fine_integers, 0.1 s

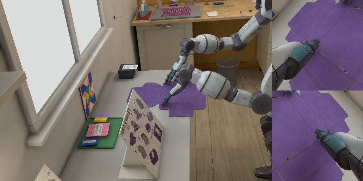R 641 -184 849, -28 -11 -95, 89 35 -30, 35, tips 73 128 92, 37 177 119, 7 190 125. L 644 180 849, -27 12 -96, -88 37 29, 36, tips 72 -128 92, 38 -177 120, 7 -190 125. Base. Camera 580 1923 1941, 17 -86 -48, -98 -13 -11
64094,-18406,84898,-16673,-24359,3736,3549,7261,12766,9165,3733,17710,11926,691,19001,12454,64444,17999,84850,16370,-24681,-3751,3570,7202,-12781,9175,3761,-17742,11957,675,-19040,12483,0,0,0

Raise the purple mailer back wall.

63530,-18447,84411,-16402,-24099,4191,2062,7269,12761,9167,3742,17682,11985,791,18001,13454,63855,18081,84378,16153,-24370,-4261,2070,7202,-12779,9176,3801,-17744,11893,795,-18040,13584,8,-15,1
